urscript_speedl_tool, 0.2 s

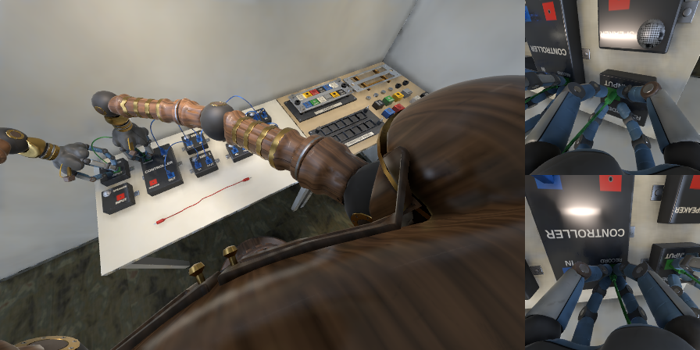R -557 692 474, -13 99 -6, -94 -10 31, 11, tips 0 -15 179, 15 0 180, 0 16 180, -15 0 180. L -691 693 405, 35 92 19, -21 28 -94, 31, tips 0 25 179, 25 0 179, 0 -25 179, -26 0 179. Base. Camera 759, 0 88 47, 100 0 0

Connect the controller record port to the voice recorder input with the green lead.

speedl(in_tool([-0.004, -0.007, 0.029, 0.00, 0.00, 0.00]), a=5) # right
rq_move(255) # right
set_thumb([0.000, 0.003, -0.009]) # right
set_index([-0.034, 0.000, -0.014]) # right
set_middle([0.000, -0.045, -0.012]) # right
set_ring([0.012, 0.000, -0.012]) # right
speedl(in_tool([0.000, 0.000, 0.000, 0.00, 0.00, 0.00]), a=5) # left
rq_move(205) # left
set_thumb([0.000, 0.000, 0.000]) # left
set_index([0.000, 0.000, 0.000]) # left
set_middle([0.000, 0.000, 0.000]) # left
set_ring([0.005, -0.003, -0.003]) # left
set_base([0.000, 0.000, 0.00])
